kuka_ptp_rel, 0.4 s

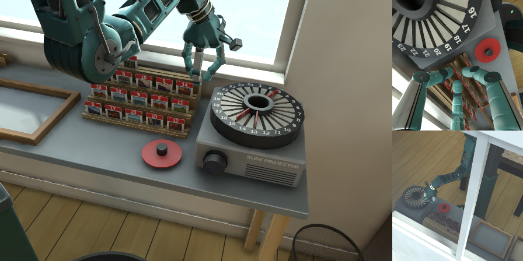R joints -14 1 109 -26 -79 -138, 430 44 194, 0 2 -100, -87 49 1, 21, tips 0 -18 152, 16 10 153, -16 9 153. Torso joints 838. Base. Camera -99 -412 591, 59 50 -63, 69 -72 7

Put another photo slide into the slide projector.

PTP_REL {A1 -16.36, A2 6.13, A3 -7.17, A4 -7.39, A5 -7.14, A6 13.65}
